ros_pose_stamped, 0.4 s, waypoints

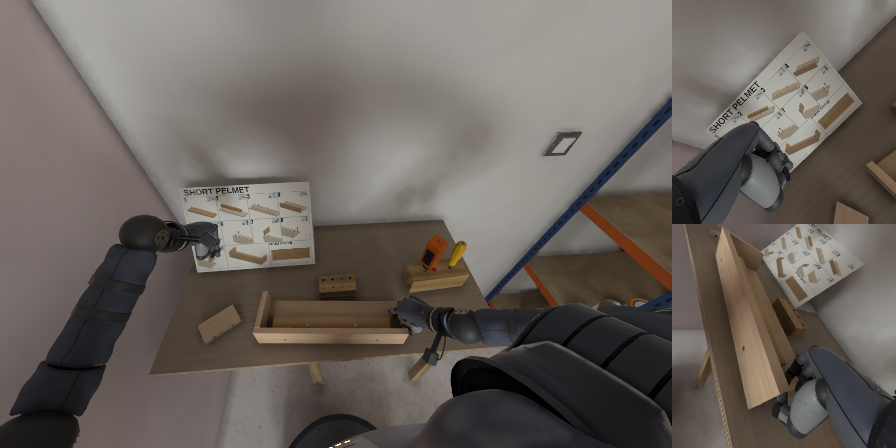R 306 -323 875, 9 3 -100, 93 35 9, 0, tips 19 36 106, 19 54 108, 7 44 64, -10 42 58, -22 41 53. L 618 101 1073, 0 0 -100, -87 50 0, 0, tips 22 -44 81, 18 -48 125, 6 -43 75, -10 -40 66, -22 -39 60. Base. Camera 123 -33 1603, 63 -28 -72, -41 -91 0
right_pose: {position: {x: 0.3061, y: -0.3230, z: 0.8753}, orientation: {x: 0.567, y: 0.822, z: 0.038, w: 0.027}}
right_gripper: {position: 0.0000}
right_thumb: {thumb_x: 0.0191, thumb_y: 0.0358, thumb_z: 0.1061}
right_index: {index_x: 0.0189, index_y: 0.0544, index_z: 0.1075}
right_middle: {middle_x: 0.0065, middle_y: 0.0443, middle_z: 0.0642}
right_ring: {ring_x: -0.0103, ring_y: 0.0423, ring_z: 0.0577}
right_little: {little_x: -0.0216, little_y: 0.0409, little_z: 0.0525}
left_pose: {position: {x: 0.6176, y: 0.1006, z: 1.0732}, orientation: {x: -0.502, y: 0.865, z: 0.001, w: 0.000}}
left_gripper: {position: 0.0000}
left_thumb: {thumb_x: 0.0215, thumb_y: -0.0443, thumb_z: 0.0806}
left_index: {index_x: 0.0176, index_y: -0.0479, index_z: 0.1246}
left_middle: {middle_x: 0.0060, middle_y: -0.0435, middle_z: 0.0745}
left_ring: {ring_x: -0.0104, ring_y: -0.0403, ring_z: 0.0659}
left_little: {little_x: -0.0221, little_y: -0.0390, little_z: 0.0595}
base: {forward: 0.0000, left: 0.0000, turn_left: 0.000}

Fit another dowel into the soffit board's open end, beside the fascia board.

right_pose: {position: {x: 0.3059, y: -0.3233, z: 0.8744}, orientation: {x: 0.568, y: 0.822, z: 0.038, w: 0.027}}
right_gripper: {position: 0.0064}
right_thumb: {thumb_x: 0.0189, thumb_y: 0.0297, thumb_z: 0.1066}
right_index: {index_x: 0.0177, index_y: 0.0612, index_z: 0.1077}
right_middle: {middle_x: 0.0065, middle_y: 0.0446, middle_z: 0.0649}
right_ring: {ring_x: -0.0103, ring_y: 0.0424, ring_z: 0.0587}
right_little: {little_x: -0.0214, little_y: 0.0410, little_z: 0.0535}
left_pose: {position: {x: 0.6177, y: 0.1005, z: 1.0732}, orientation: {x: -0.502, y: 0.865, z: 0.001, w: 0.000}}
left_thumb: {thumb_x: 0.0208, thumb_y: -0.0446, thumb_z: 0.0803}
left_index: {index_x: 0.0173, index_y: -0.0483, index_z: 0.1243}
left_middle: {middle_x: 0.0060, middle_y: -0.0435, middle_z: 0.0744}
left_ring: {ring_x: -0.0104, ring_y: -0.0404, ring_z: 0.0659}
left_little: {little_x: -0.0219, little_y: -0.0391, little_z: 0.0594}
base: {forward: 0.0001, left: 0.0000, turn_left: -0.001}
